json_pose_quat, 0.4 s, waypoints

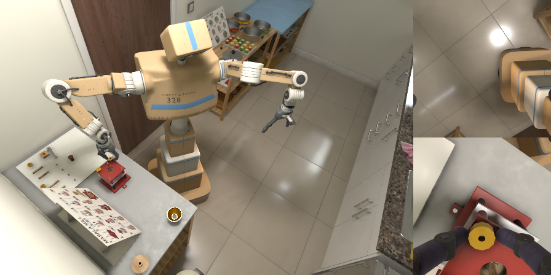R 161 -453 146, 0 1 -100, 43 90 1, 27, tips 0 -22 146, 0 21 147. L 385 414 402, 0 0 -100, 0 -100 0, 126, tips 0 75 146, 0 -74 147. Base. Camera 955 -293 1305, -54 29 -79, 34 93 10
{"right": {"position": [0.161, -0.453, 0.146], "rotation": [0.000, -0.222, -0.975, -0.004], "gripper": 0.027, "thumb": [0.000, -0.022, 0.146], "index": [0.000, 0.021, 0.147]}, "left": {"position": [0.385, 0.414, 0.402], "rotation": [0.001, -1.000, 0.000, 0.001], "gripper": 0.126, "thumb": [0.000, 0.075, 0.146], "index": [0.000, -0.074, 0.147]}, "base": [0.000, 0.000, 0.000]}

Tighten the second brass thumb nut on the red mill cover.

{"right": {"position": [0.161, -0.453, 0.147], "rotation": [0.000, 0.251, -0.968, -0.002]}, "left": {"position": [0.385, 0.414, 0.403]}}
